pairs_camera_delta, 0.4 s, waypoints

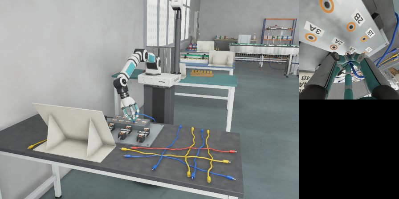R -109 128 1663, 34 94 5, 79 -25 -56, 10, tips 0 -8 143, 9 -2 146, 10 11 145, -12 12 146, -10 -3 146. Base. Camera 1499, 1 -96 -29

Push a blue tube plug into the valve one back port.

position x=+1 y=+9 z=+3 rotation rx=+0.0 ry=+0.1 rz=+0.0 grip=+1 thumb thumb_x=+0 thumb_y=+18 thumb_z=-12 index index_x=-32 index_y=+10 index_z=-27 middle middle_x=-19 middle_y=-24 middle_z=-23 ring ring_x=+21 ring_y=-25 ring_z=-24 little little_x=+31 little_y=+10 little_z=-26 | base forward=+0 left=+0 turn_left=+0.0
